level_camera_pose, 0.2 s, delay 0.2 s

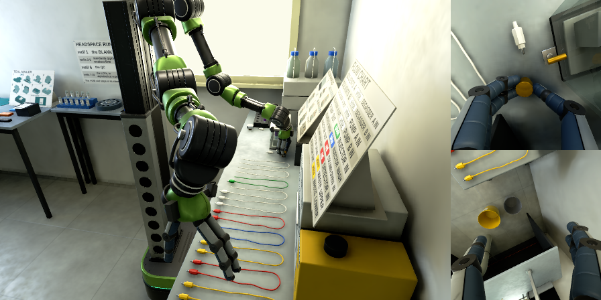R -66 434 381, 13 95 -29, 86 -26 -45, 126, tips 0 -75 146, 12 74 147, -12 74 147. L 283 731 1336, 0 100 0, 62 0 79, 18, tips 0 18 144, 12 -17 146, -12 -17 146. Base. Camera 757, -2 47 88, 100 3 0
R484609345513595471586474455126t500500500i500500500m500500500 L571683584500600500562500579018t500500500i500500500m500500500 B500500500

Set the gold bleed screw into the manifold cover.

L570667582500600503559498581003t500482492i500515494m500515494
